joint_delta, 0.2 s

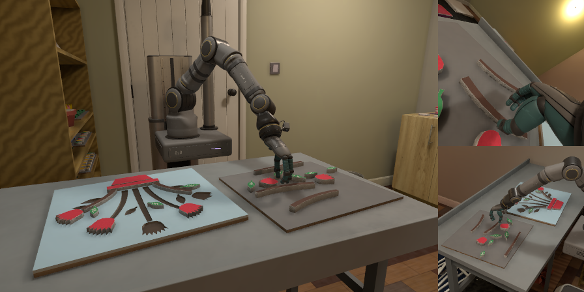R joints -34 40 -16 93 -24 16 49, 577 175 52, 0 0 -100, 100 -5 0, 29, tips 13 19 105, 18 60 105, 4 60 105. Torso joints 523. Base. Camera 1211 -233 329, -92 32 -24, 33 94 -2

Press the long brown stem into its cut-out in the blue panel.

R485518498484500500508500t500500500i500500500 B500500500
